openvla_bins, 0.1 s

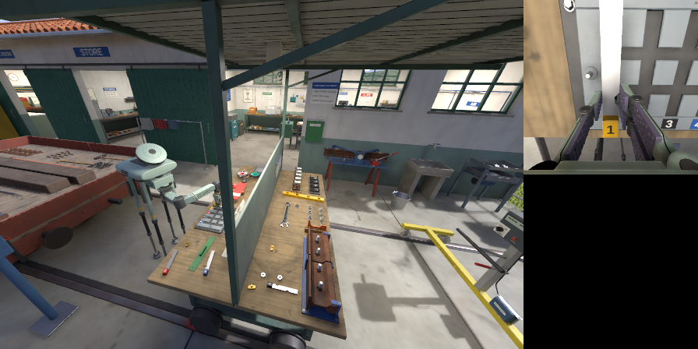R -444 318 1813, -1 89 45, -23 44 -87, 26. Base. Camera 1190, 2 -89 -45

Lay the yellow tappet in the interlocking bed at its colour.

128 132 130 127 128 128 1 128 128 128
